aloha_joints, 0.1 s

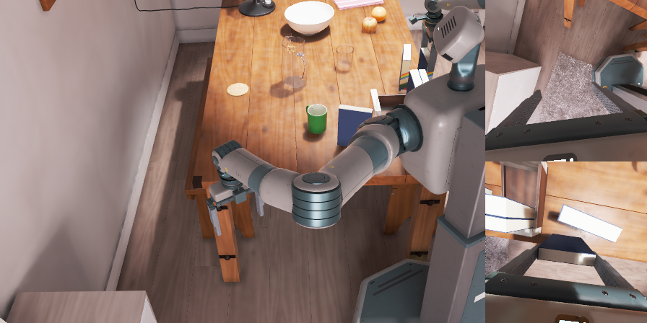R joints 107 54 -117 88 -80 76 -33, 678 -437 914, 0 0 -100, 89 -46 0, 125. L joints 61 132 -73 125 104 -72 -5, 215 639 988, 2 -2 -100, 2 -100 2, 128. Torso joints 678. Base. Camera -779 989 2169, 69 -27 -67, -43 -90 -9
[1.067, 2.305, -1.280, 2.181, 1.821, -1.252, -0.091, 1.00, 1.870, 0.950, -2.049, 1.528, -1.402, 1.323, -0.578, 0.98, 0.678, 0.000, 0.000, 0.000]

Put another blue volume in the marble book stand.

[1.068, 2.307, -1.281, 2.181, 1.821, -1.251, -0.094, 1.00, 1.896, 0.956, -2.041, 1.533, -1.394, 1.350, -0.575, 0.86, 0.677, 0.000, 0.000, 0.000]
